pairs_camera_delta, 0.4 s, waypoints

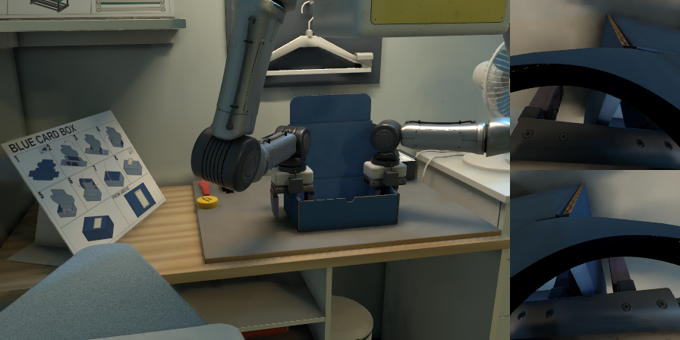R 329 81 1229, 1 96 29, 99 -6 15, 32. L 92 96 1193, 2 96 29, 99 -6 15, 73. Base. Camera 479, -2 -96 -28

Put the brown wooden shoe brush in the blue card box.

R: position x=+0 y=-10 z=-3 rotation rx=+0.0 ry=+0.0 rz=+0.1 | L: position x=+0 y=-9 z=-3 rotation rx=+0.1 ry=+0.0 rz=+0.0 grip=+1 | base forward=+0 left=+0 turn_left=+0.0
